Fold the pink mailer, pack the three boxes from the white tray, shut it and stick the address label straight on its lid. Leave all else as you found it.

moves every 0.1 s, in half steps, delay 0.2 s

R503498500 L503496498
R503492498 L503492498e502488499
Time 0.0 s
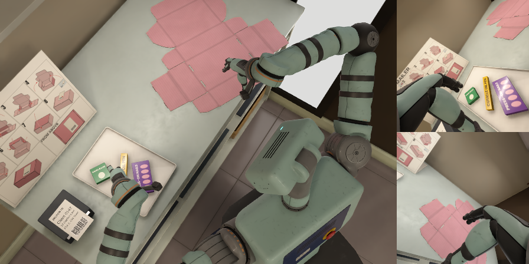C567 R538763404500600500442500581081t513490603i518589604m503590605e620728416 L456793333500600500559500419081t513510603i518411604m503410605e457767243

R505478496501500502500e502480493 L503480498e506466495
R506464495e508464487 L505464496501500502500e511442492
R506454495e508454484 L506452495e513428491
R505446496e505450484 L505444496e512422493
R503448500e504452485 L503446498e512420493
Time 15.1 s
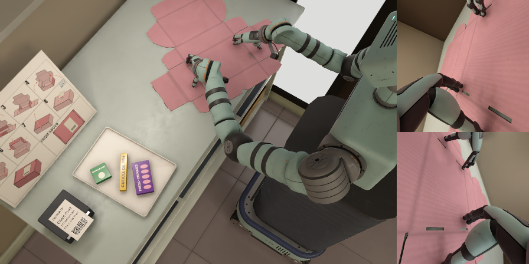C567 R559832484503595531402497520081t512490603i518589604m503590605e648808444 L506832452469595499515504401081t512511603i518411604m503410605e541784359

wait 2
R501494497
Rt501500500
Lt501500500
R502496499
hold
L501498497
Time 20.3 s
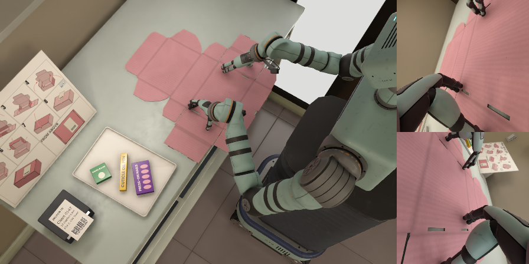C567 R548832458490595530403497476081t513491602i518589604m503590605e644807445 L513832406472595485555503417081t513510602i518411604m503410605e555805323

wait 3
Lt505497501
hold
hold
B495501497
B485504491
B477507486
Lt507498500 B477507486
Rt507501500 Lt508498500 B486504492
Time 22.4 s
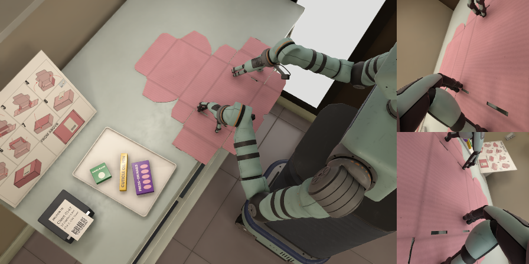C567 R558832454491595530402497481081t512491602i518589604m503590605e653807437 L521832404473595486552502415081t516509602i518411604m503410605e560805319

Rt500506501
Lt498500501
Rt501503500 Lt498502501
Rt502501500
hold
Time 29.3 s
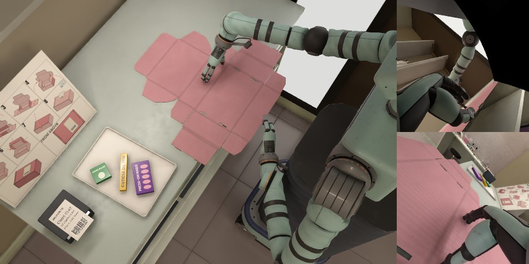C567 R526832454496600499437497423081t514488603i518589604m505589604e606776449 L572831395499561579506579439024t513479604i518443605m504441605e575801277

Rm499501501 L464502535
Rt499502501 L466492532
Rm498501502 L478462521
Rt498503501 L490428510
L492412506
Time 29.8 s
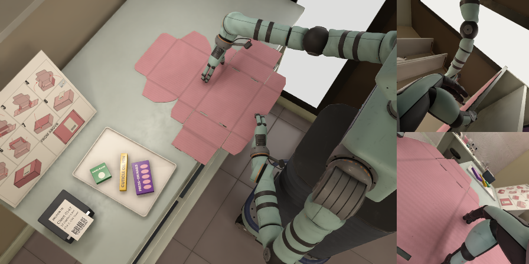C567 R526832454496600499437497423081t514488603i518589604m505589604e606775449 L565832402499561579506579439029t513482604i518440605m504440605e569803284

Rt498503501m497501502 L487408509
L479412515t499499500
Rt498503501 L472418520
L465422523
Rt498504501m497501501 L460426526t500497500
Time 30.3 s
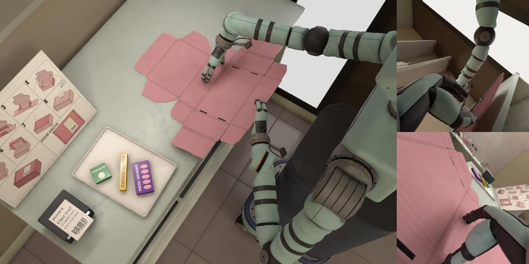C567 R526832454495600499437496423081t513489603i518589604m504589605e606776449 L561807405499561579506579439032t512484605i518440605m504440605e564801284

L456432528
Rm497502501 L453438531t500496500
L455448530
L461458528
R503522500 L474476519t500496499
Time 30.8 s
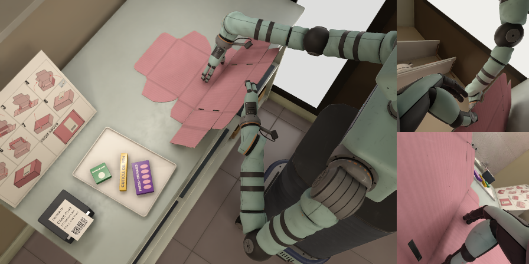C567 R526832454495600499437496423081t513489603i518589604m504590605e606776449 L550789412499561579506579439031t513483605i518440605m504440605e551797293

L489492508
hold
Rt498505501
L498500501
L505508497
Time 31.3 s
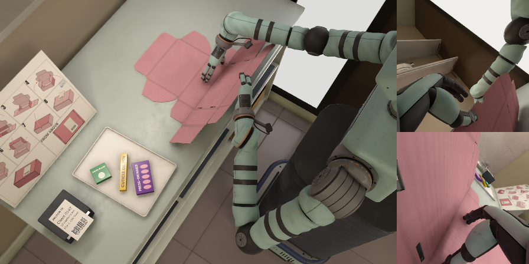C567 R526832454495600499437496423081t513489603i518589604m503590605e606776449 L547786414499561579506579439030t513482605i518440605m504440605e548796295

L514518492
L522524487
Rm497502500 L526528484t500497500
L526532484
R503518500t498506501 L526536484
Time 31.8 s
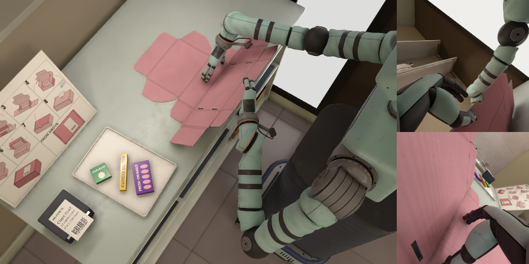C567 R526832454495600499437496423081t513489603i518589604m503590605e606776449 L552791411499561579506579439029t512482604i518440605m504440605e554798291

R504504499 L524540485
R506488498 L522542487
R507470495t500505501m499500501 L524546485
R513460491501502502500t501500500m502499500 L527550483t500499500
R532468480509504513500t502496500m502498500 L529548482t500500499
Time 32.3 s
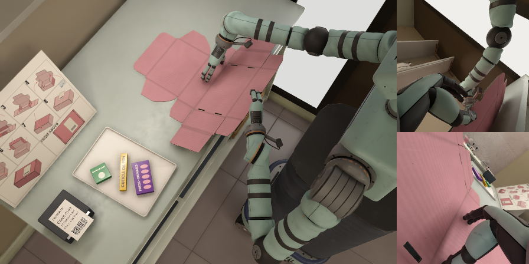C567 R527830454497600500437498423081t511494604i518589604m501592605e609778450 L558803407499561579506579439028t513480604i518440605m504440605e563801285

R551482464517504524500m502499500 L524548485t500501500
R552492463517504524500t501497500 L516544488t500502500
R541500468513504518500e565552481 L509542489
R525512480507502510500 L502540489
R512524489 L499540488
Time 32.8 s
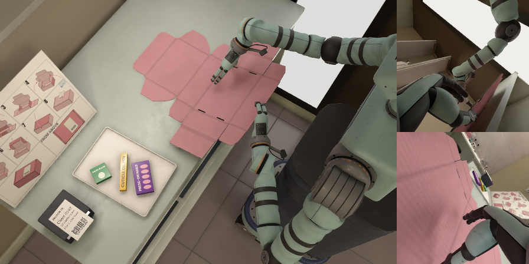C567 R536825448482598512434497425081t513490603i518589604m503590606e626791451 L563815403499561579506579439028t512481604i518440605m504440605e567801282

R507532495 L497536490
R508534497 L500532490
R508528497 L499522491
R504524499 L495510493
R504522502498500501500t503501501 L490486500
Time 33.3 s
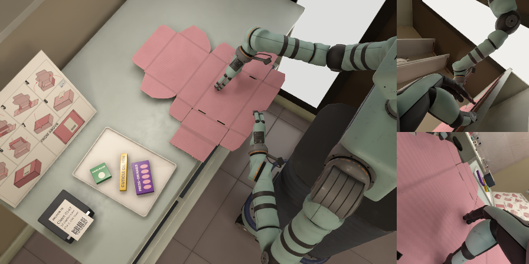C567 R539832445479597514434497425081t510488603i517589604m503590606e632797447 L563826400499561579506579439031t513483605i518440605m504440605e567801281

Rt504502501m501499500 L484460509497500500500
Rt505502501i502500500 L476450517493500500500
Rt507503501 L467450526486500498500t498495499
L460462533476500497500
Rt508504502i503500500m502499500 L455476540466500497500t497493499
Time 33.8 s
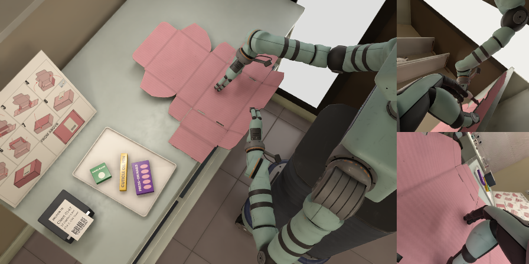C567 R538833444479597515433497425081t509487602i516589604m502590605e632797446 L558819403500565576507576435034t515486605i518440605m504440605e562799283

L451488542460500496500t496493499
Rt509505502 L451496545456500497500
Rt510505502i504499501m502499501 L452508544456500497500t494496500
L457518540459498497500
Rt511506503m502498501 L466522532467498499500t494500500
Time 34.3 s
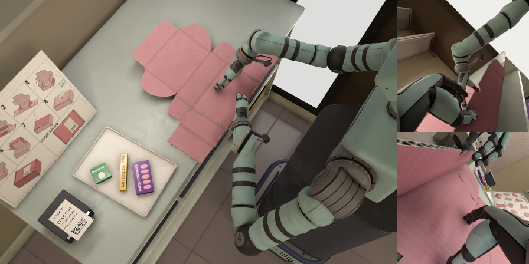C567 R538833445479597515434497425081t509488602i516590604m503590605e632797446 L547816411502586552508551415027t515479604i518440605m504440605e547795294

Ri504499500 L478522521477500499500
Rt511506502 L488524511484500499500t494501500
Rt512506502 L495526506t493503500
Ri503498501 L501520504i501505499
Rt512507503 L504516502498502501500t493506501i502508499
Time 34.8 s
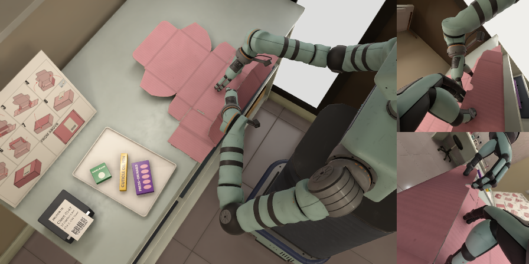C567 R538832445479597515434497425081t511488602i518590604m504590605e632797446 L540822416504595531511530405027t514476604i516434606m504440605e537789308

Rt512508503 Lt493508501i502509499
Lt493509501i502510499
Rt513508503m501497501 Lt492510501i502511499
Ri503497501 Lt492511501i503512498
Ri502496501 Lt492512501i503512498
Rt514509503i502495501m500497501 Lt491512501i503513498
Ri502494501 L506516498t491513501i503513498
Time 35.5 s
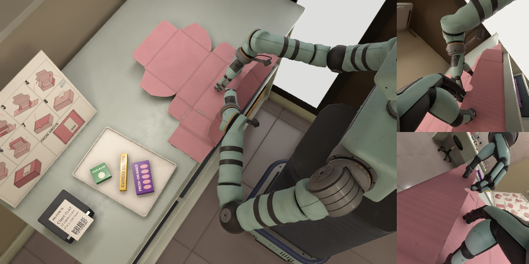C567 R538832445479597515434497425081t511488603i518590604m504590605e632797446 L540822417503595531511530405027t514478603i516435605m504440605e537789308

Ri502493502 Lt491513501i503514498
Ri501491503 Lt490514501i502514498
Rt514510503i501490503m500497501 Lt490514501i502515498
Ri501489503m500497500 Li502515497
Rt514511503i501488503m500497500 Li502516497
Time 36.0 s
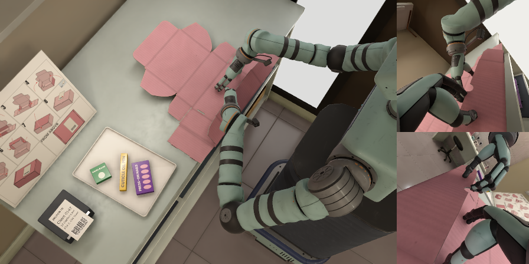C567 R538832445479597514434497425081t512488602i518589604m504590606e632797446 L540822417503595531511530405032t514482605i517436606m504440605e537789309

Ri501487503 Lt489509500
Rt513512503i500486503 Lt489508499
Rt512513503i500486503m500501500 Li501516496
Rm500502500 Lt489505498i500516496
Rt512514503 Lt493501499i500511498
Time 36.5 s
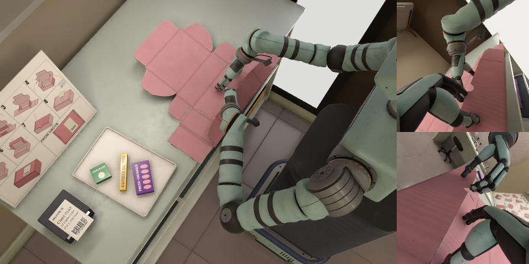C567 R538832445479597514435497424081t514487602i519588604m504587605e632797446 L540822417503595531511530405035t514487606i518437606m504440605e537789309

Rt512515503i500486503 Lt498492499i500507499m500502500
Rt511515503 L505518497t499490498i500506499m500502499
Rt511516503
hold
Rt511517504i500487503
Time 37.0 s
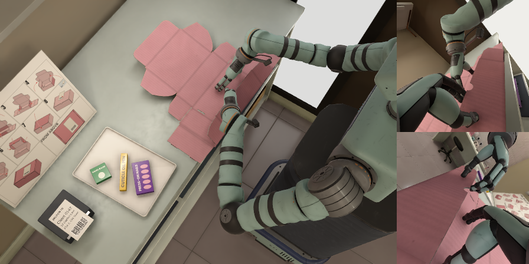C567 R539832444479597514435497424081t514487602i518587605m504589606e632797447 L540823416503595531511530405033t515483604i517434605m504441605e537789308

hold
Rt511517504
Lt498494500
Rt511518504
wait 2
Rt510519504
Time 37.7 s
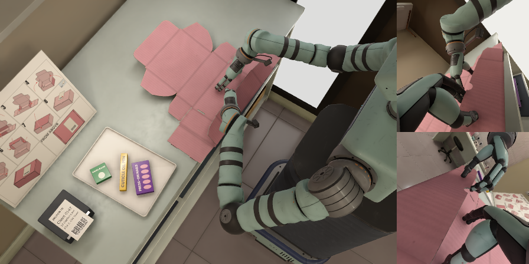C567 R539832445479597514434497425081t513488603i518587605m504589606e632797447 L540823416503595531511530405032t515482604i516433605m504442604e537789308

hold
hold
Rt510520505
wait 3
Rt509520504
hold
hold
L505518504
L505524504
L507524503
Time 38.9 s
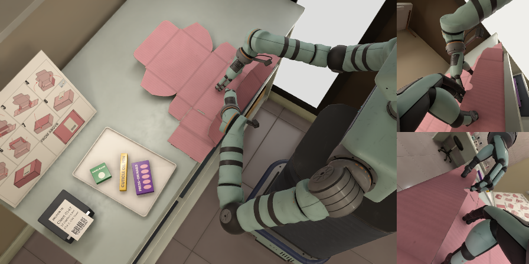C567 R539832445479597515434497425081t513489603i517587605m504589606e632797447 L540823416503595531511530405032t515482604i516433605m504442604e537789308

hold
Rt509521504
Lm500501500
L505522504
hold
hold
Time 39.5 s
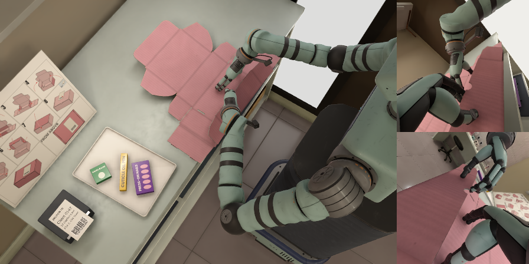C567 R539832445479597515434497425081t513489603i517587605m504589606e632797447 L540823416503595531511530405031t516480604i516432605m503441604e537790308

hold
hold
hold
Rt509520504
Ri501487503
hold
hold
hold
hold
Rt508520504i502487503
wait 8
Ri502487502
hold
hold
hold
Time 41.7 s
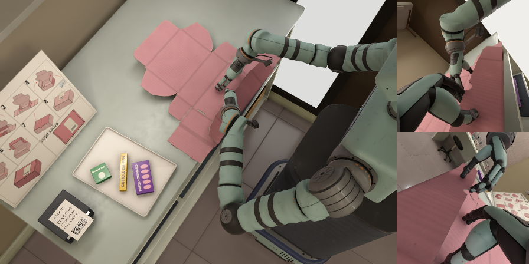C567 R539832445479597515434497425081t513489603i518587605m504589606e632797446 L540823416503595531511530405031t517480604i516432605m503441605e537790308

L509504499506506501500
L511484492516508501500
Rt507519504 L518470484526508501500
L524464475532508504500i501509499
Ri501487503 L526458467534504503500t497503500i500500501m500495501
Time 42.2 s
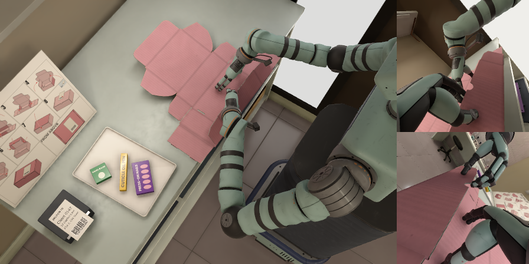C567 R539832445479597514434497425081t513489603i518587604m504589606e632797447 L541820415504592538508538408028t516480604i517436605m503442604e538790305

Rt507519504 L522450462530502501500t498515501i500486501m500485501
Ri500487503 L499446464517500500500t499522501i500479501m500480501
R502518503 L473448465505498497500t499519500i500483500m500483500
R502504506497502500500t507519504 L446470465495492486500i500491499
R503488508498506501500 L426492464489484471500
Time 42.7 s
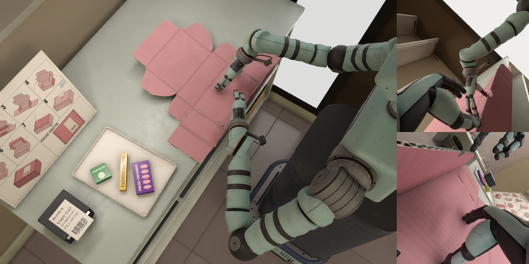C567 R539832445479597514434497425081t513489603i518587605m504589606e632797447 L544807406503581558506558419057t513495605i518425606m503426606e543790290

R509482509500506503500t506516503 L410504463483474456500e469448478
R523482508500506503500t503508501i500504500 L400506463478466445500
R554484511502506506500t497491499i500512498 L396508464476460436500
R579492515505506507500t494485497i499512497e578524499 L395512467477456433500
R576498514505504507500t494486497i499508498 L401514475478456435500
